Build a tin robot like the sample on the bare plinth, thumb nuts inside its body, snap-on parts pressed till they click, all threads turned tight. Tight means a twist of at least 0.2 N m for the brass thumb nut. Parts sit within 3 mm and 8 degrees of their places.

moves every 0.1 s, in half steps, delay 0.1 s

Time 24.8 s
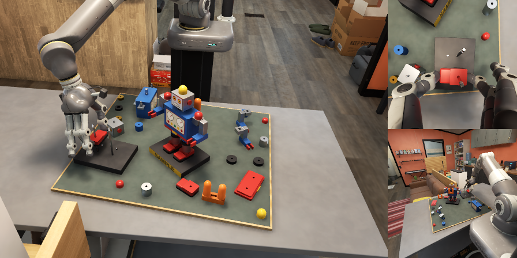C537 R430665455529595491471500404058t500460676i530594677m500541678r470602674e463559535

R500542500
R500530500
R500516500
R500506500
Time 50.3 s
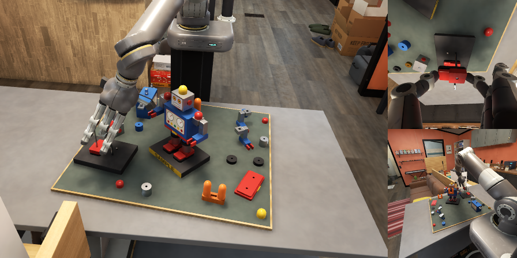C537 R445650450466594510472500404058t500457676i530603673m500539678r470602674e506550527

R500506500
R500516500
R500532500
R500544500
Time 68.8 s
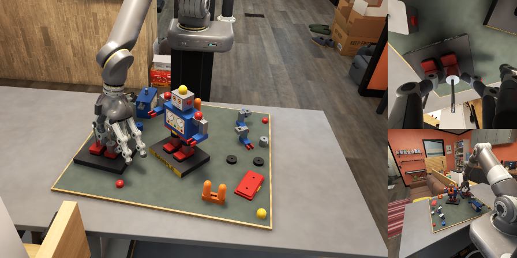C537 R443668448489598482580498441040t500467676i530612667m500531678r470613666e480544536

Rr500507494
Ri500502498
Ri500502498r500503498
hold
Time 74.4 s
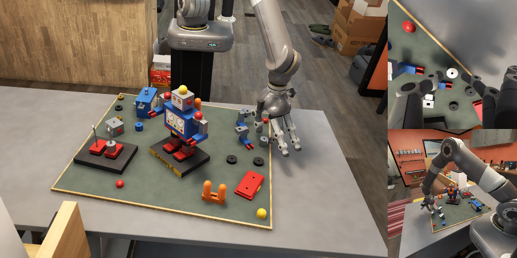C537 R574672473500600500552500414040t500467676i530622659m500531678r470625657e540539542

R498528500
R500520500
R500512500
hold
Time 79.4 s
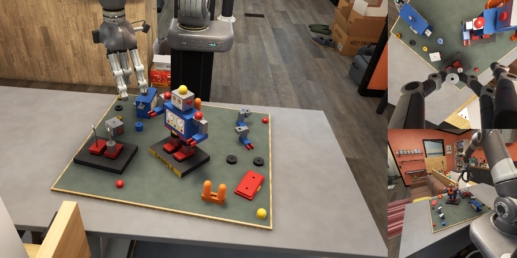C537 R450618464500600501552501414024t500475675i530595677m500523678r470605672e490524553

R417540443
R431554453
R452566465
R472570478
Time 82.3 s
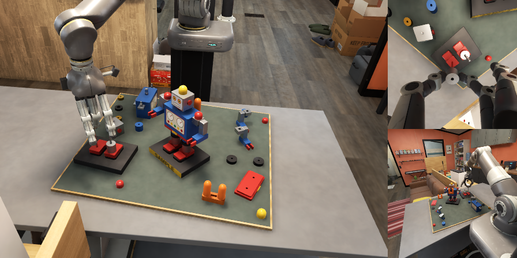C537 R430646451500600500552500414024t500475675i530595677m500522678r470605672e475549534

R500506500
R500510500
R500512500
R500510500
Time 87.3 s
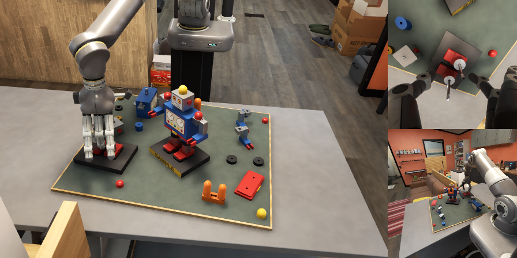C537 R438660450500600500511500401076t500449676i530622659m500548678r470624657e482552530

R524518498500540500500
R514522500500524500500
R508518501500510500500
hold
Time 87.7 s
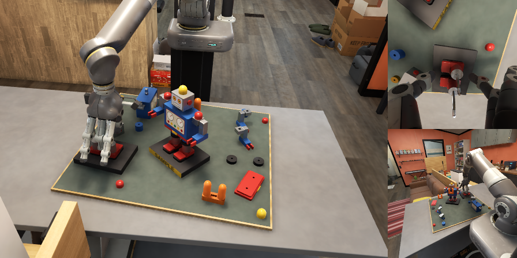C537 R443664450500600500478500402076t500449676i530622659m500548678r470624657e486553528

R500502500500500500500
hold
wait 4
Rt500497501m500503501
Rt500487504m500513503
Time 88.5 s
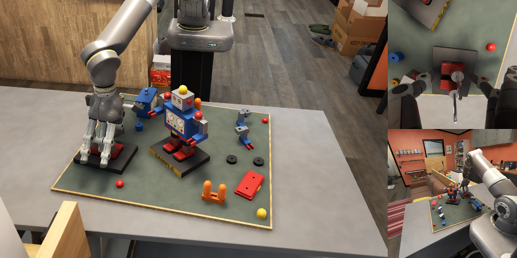C537 R443665450500600500477500403076t500449676i530622659m500548678r470624657e486553528

Rt500477504m500527502
Rt500467501m500532500
Rt500471498m500529497
hold
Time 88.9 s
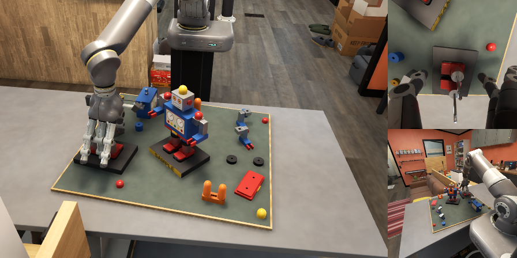C537 R443665450500600500477500403132t500423679i530622659m500578681r470624657e486553528

Rt500489497
Rt500494498
Rt500497499
R502492498t500507499i500502498m500492500
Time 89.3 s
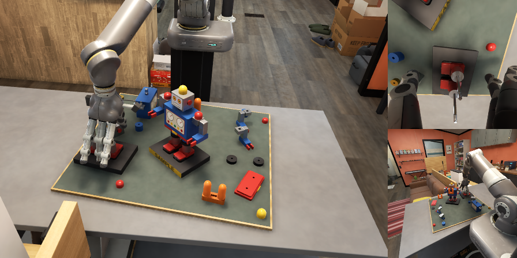C537 R443665450500600500477500403152t500408676i530622659m500590678r470624657e486553528

R503482493500500498500t500512500m500488500
R504462487m500489500
R506438485499500496500t500509499i500503497m500489499
R506416487t500508500m500489500
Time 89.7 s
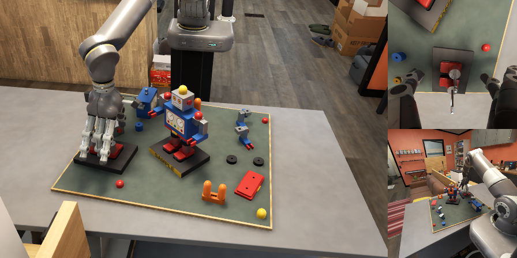C537 R444659448501600500477500403135t500419676i530621660m500577678r470624657e487552528

R503400493t500507500m500489500
R500388500t500507500m500488500
R497386509t500507499m500488500
R502394512502500502500t500507499m500488500
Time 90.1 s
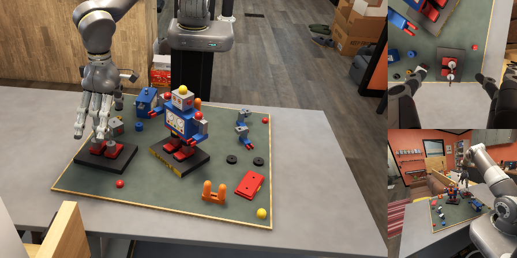C537 R445636447502600499477500403113t500427677i530621660m500563678r470624657e487546532

R511406506503502504500t500508500m500488500
R533430490502504502500t500509500m500488499
R557458474502506500500t500509500m500488494
R577486461502508500500t500510500m500488488
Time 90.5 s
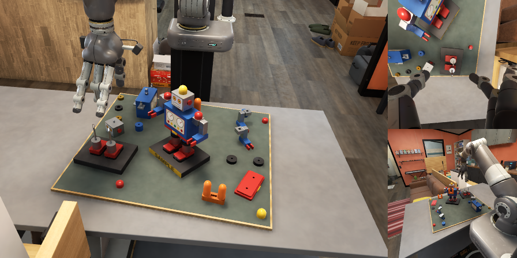C537 R449618447500600499475500403089t500436676i530621660m500549678r470624657e490540536

R593504450502508500500t500510500m500487484
R601510447500510500500t500510500m500491488
R602512444500510500500t500509499m500497493
R602512444500510500500t500511492m500499498
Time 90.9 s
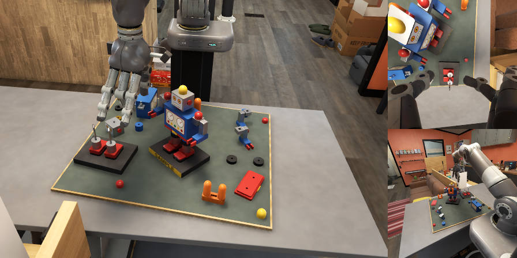C537 R470618436500600500468500405063t500447676i530621660m500533661r470624657e497545531

R602514444500510500500t500512487
R601514451500510500500t500512484m500499500
R599516461498508498500t500510491m500496499
R598522480498508498500t500510500i500501499m500486495r500496504
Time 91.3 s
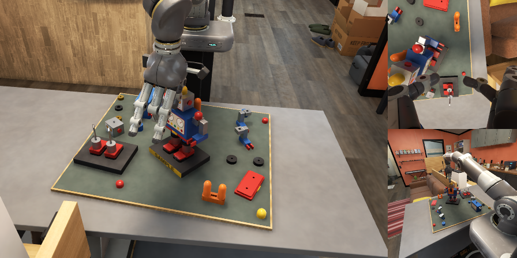C537 R492621424500600501461501408048t500462662i530621660m500533660r470624657e505559522

R596526504497510496500t500498502i500504496m500501500r500501500
R591530523497510496500t500499497i500504496m500504501
R580530539497510496500t500499496m500505502
R575532546497510496500i500503497m500503501e556436543
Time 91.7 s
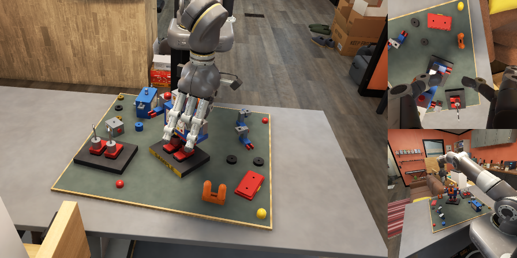C537 R513627426501600499454500411042t500465660i530620661m500531659r470624658e516556524

R580536552497510496500t500500499
R586540557498510498500i500503497
R585544557500510498500i500503497
R578552554500510500500i500503497
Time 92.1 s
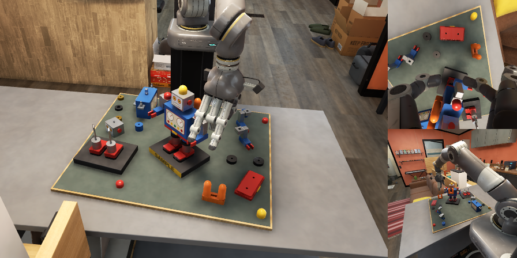C537 R531636438503600498447500415043t500465658i530618662m500532660r470624658e528543534

R565566548502508502500i500503497
R551580540505504505500i500503497
R530596532505502507500i500504496
R512604522505500505500
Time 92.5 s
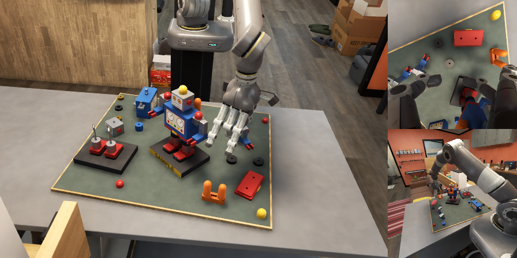C537 R544652448501600500443500418044t500465658i530616665m500532660r470624658e537542538

R498596514502502502500i500506495
R491582510
R489558506498502498500
R490534502495502497500i500505496
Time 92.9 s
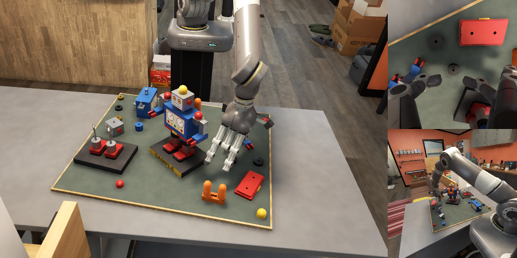C537 R544672451499600501442501419044t500465658i530618663m500532660r470624658e540550534

R492514499i500505496
Ri500505496
R500500500i500504496
Ri500503497
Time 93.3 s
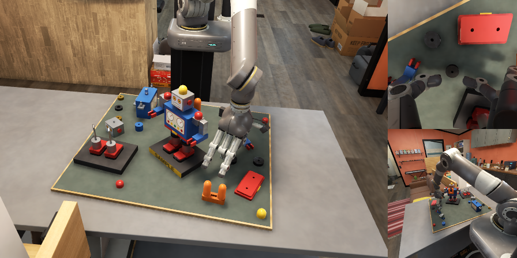C537 R542675451500600500441500419044t500465658i530622659m500532660r470624658e539551533

hold
hold
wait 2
R500506500500502500500
R502514500
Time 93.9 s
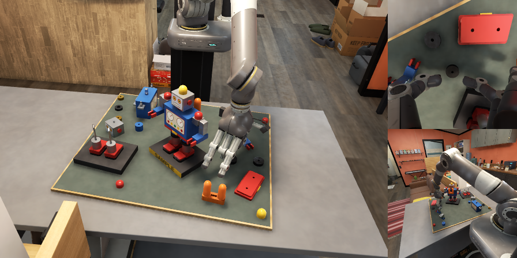C537 R542675451500600500441500419044t500465658i530624657m500532660r470624658e539550533

R502524498
R500530498
R500534500502500500500
R500530500
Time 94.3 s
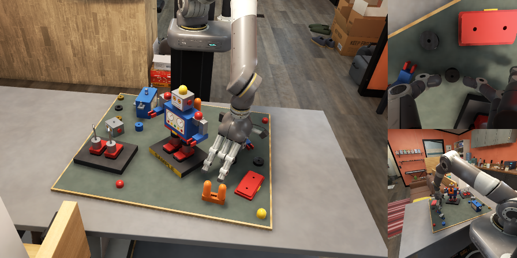C537 R543681451500600500441500420044t500465658i530624657m500532660r470624658e540554531

R500520500
R500510500
R500504500
hold
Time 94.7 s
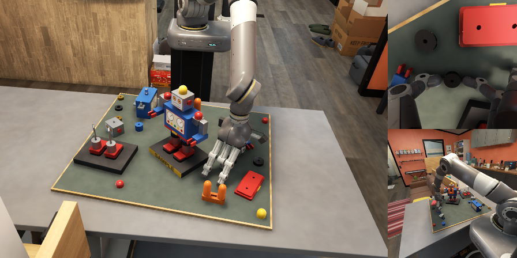C537 R543685451500600501441501420043t500465658i530624657m500532660r470624658e540557529

hold
Rt500506500m500496501
hold
Rt500506500
Rt500504500m500495500
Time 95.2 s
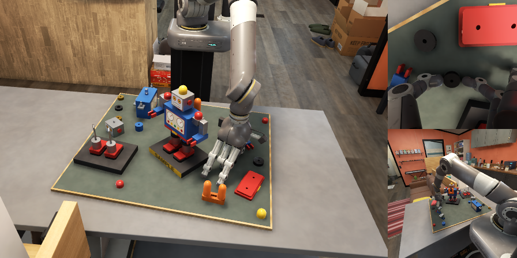C537 R543685450500600500440500420037t500470658i530624657m500530660r470624658e540557529

Rt500503500m500495500
Rm500495500
Rt500499500m500499500
Rt500499499i500499501m500497499r500500499
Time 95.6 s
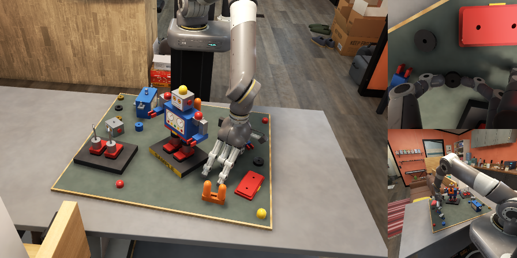C537 R543685450500600500440500420032t500472658i530624657m500527660r470624658e540557529

Rt500501498i500493506m500495498r500497503
Rt500503498m500493497r500492506
Rt500504499i500492506r500491507
R500500502500500500500t500504499i500492506r500492506
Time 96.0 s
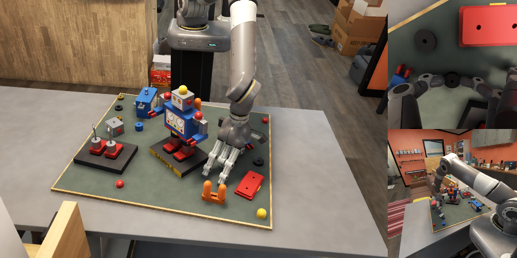C537 R543685450500600500440500420030t500472657i530620661m500525659r470620661e540557529

R500502502i500492506m500495499r500492506
Ri500492506r500492506
Ri500492505m500494499
Ri500492505r500492506
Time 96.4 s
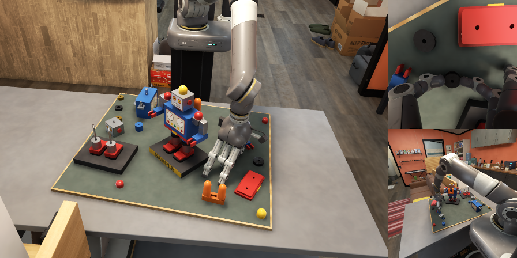C537 R542684450499600499440499420030t500472657i530616664m500525660r470616664e540556530

Rt500504499i500492505
R506504501i500492505r500492505
R512504498
R515496493i500492505m500493497r500492505
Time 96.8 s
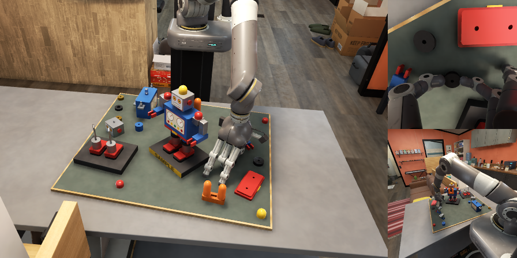C537 R543684450499600499440498420029t500473658i530612666m500525660r470613666e541556530

R512482486506502499500i500492505r500492505
R502456477506506501500i500492505r500492505
R491428471507508503500i500492505r500492505
R485404470504506501500i500492504r500493504
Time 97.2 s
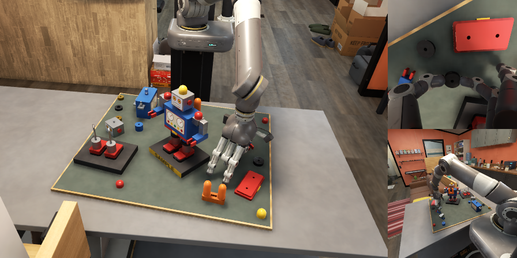C537 R545677446498600501438500422029t500472658i530604672m500525660r470605672e541557530

R485392470502502502500i500492504
R489384469502498502500
R491382471
R489382469502498502500
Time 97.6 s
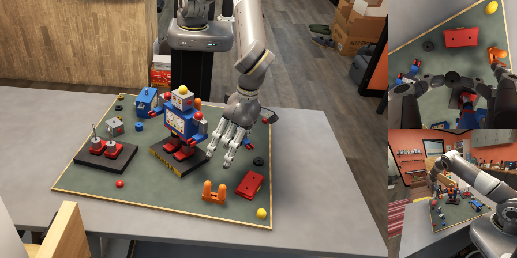C537 R542653440497600503437500422029t500472658i530595676m500525660r470599675e538553531

R487382470502496502500
R487386472502496502500
R486390474502496502500
R477398482
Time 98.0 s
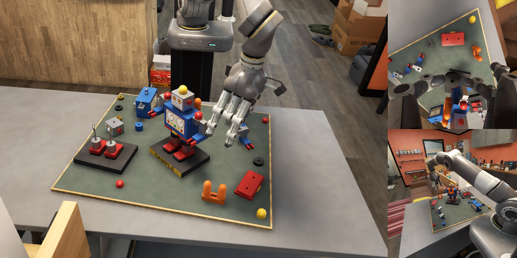C537 R539627433496600503438500421029t500472658i530595676m500525660r470599675e534553530

R458410493
R437426509502498500500
R415442524
R400454535
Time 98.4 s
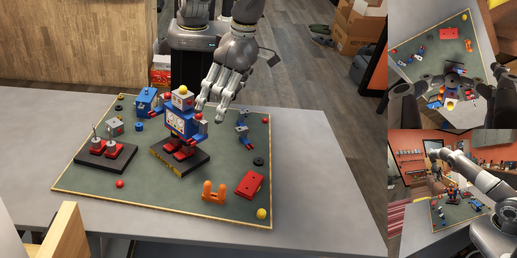C537 R528608433495600504440500420029t500472658i530595676m500525660r470599675e527553527

R393458540500500498500
R392460542498500498500
R392460542
R392460542500500498500e466460530
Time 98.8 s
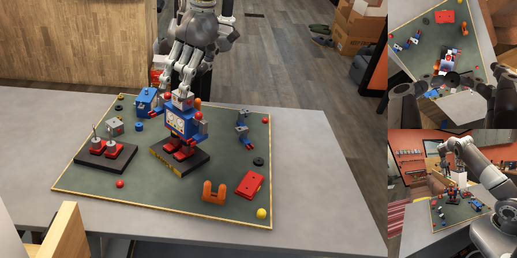C537 R504599442497600503440500420029t500472658i530595676m500525660r470599675e519538537

R391462540e464468526
R391462540500500500500e460472525
R392462542500500500500e457478523
R392462542500500498500e457484519
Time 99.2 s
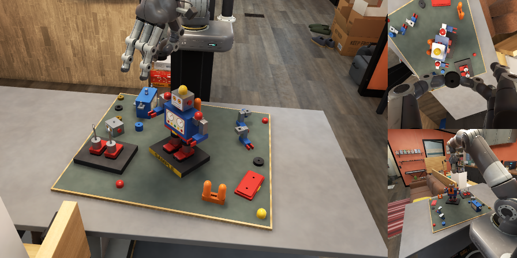C537 R480591451498600502440500420029t500472658i530595676m500525660r470599675e510529543

R393464538
R399476529500500498500
R411498513500504498500
R426526492500508500500
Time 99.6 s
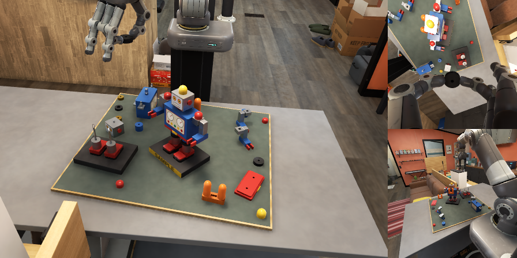C537 R458584458500600501440501420029t500472658i530595676m500525660r470599675e500527547

R442558467500510500500
R453580449500512500500
R457592438500514502500
R463596435498514502500
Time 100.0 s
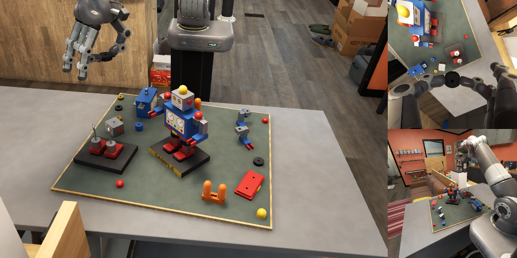C537 R445598450501600502433502425029t500472658i530595676m500525660r470599675e491537538

R465598439498514500500
R471596450498510500500
R485596472498502500500
R503588495496492501500
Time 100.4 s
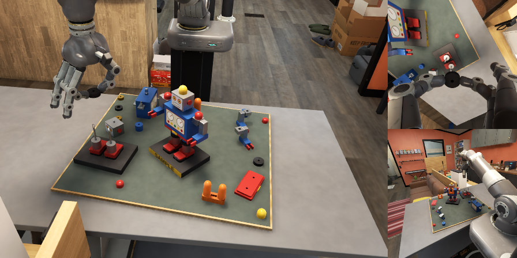C537 R438619439501600502428502431029t500472658i530595676m500525660r470599675e481559526

R517574517496484501500
R523566531496482501500
R522566533498482500500
R519568531500484500500
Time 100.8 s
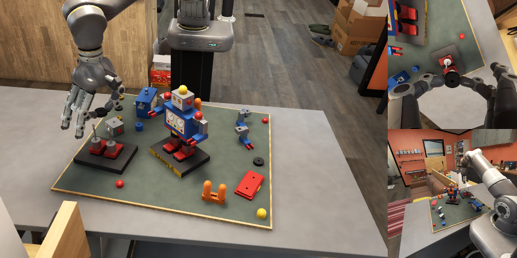C537 R441636443501600501436501423029t500472658i530595676m500525660r470599675e486553528

R512558520500490502500
R503540508
R500520502
hold
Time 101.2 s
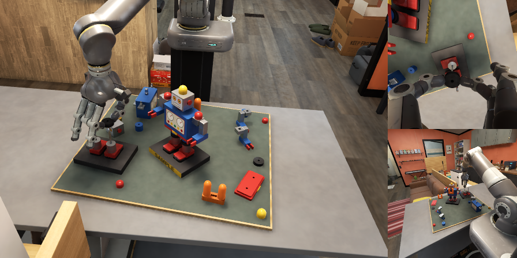C537 R443648447500600501441501419029t500472658i530595676m500525660r470599675e489550529

R500500500
hold
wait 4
R500502500
R500506500
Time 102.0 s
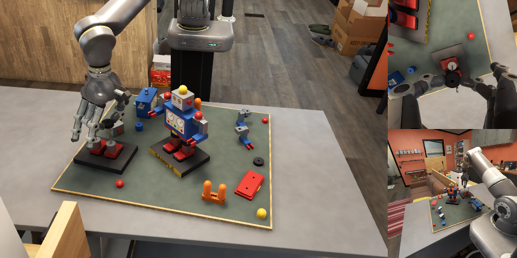C537 R443648447500600501441501419029t500472658i530595676m500525660r470599675e489551529

R500510502502500502500
R502512502
R502512500
R500512502
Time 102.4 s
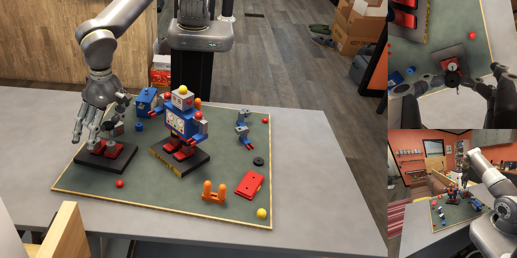C537 R443650447499600502441501419029t500472658i530595676m500525660r470599675e489551528

R500510502
R500506500
hold
hold
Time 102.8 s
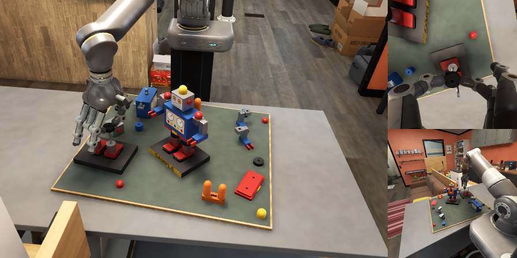C537 R443652447499600502441501419029t500472658i530595676m500525660r470599675e489552528

hold
R500502500
R500506500
R500510500
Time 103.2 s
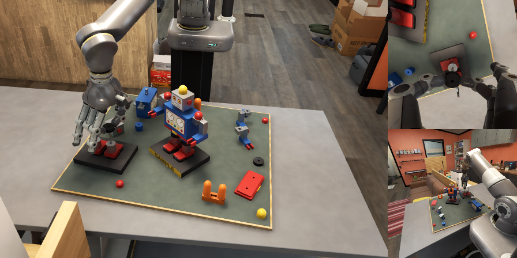C537 R443652447499600502441501419029t500472658i530595676m500525660r470599675e489552528

R500512500
R500510500
R500508502
hold
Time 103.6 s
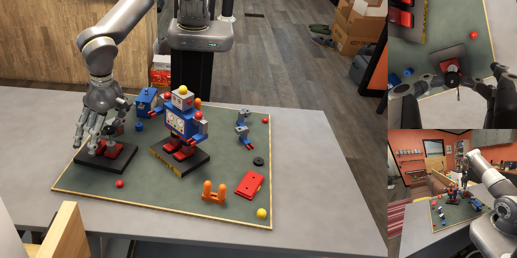C537 R443655447500600502441501420029t500472658i530595676m500525659r470599675e489553527

R500500500
hold
hold
R500508500
R500518500
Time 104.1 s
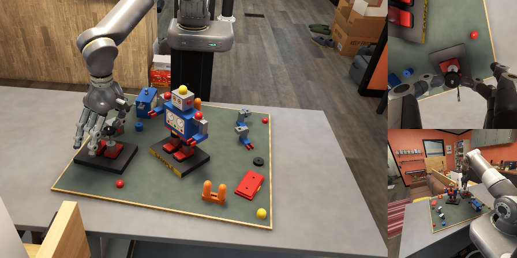C537 R443655447500600502441501420029t500472658i530595676m500525659r470599675e489553527

R500530500
R500538500
R500540500
R500534500
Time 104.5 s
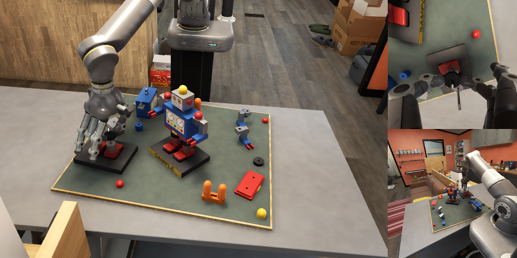C537 R443661447499600502441501420029t500472658i530595676m500525659r470599675e489556526

R500520500
R500510500
hold
hold
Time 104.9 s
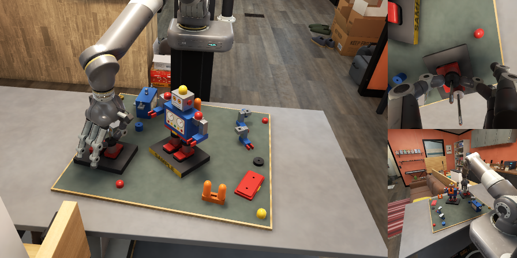C537 R443666447499600502441501419029t500472658i530595676m500525659r470599675e488558525

Rt500503499m500495499r500499500
Rt500501500m500498500
Rt500499500m500501500r500501500
Rt500498500m500502500r500501500
Rt500496500m500503500
Rt500495500m500504499
Rt500493500i500515492m500507500r500512492
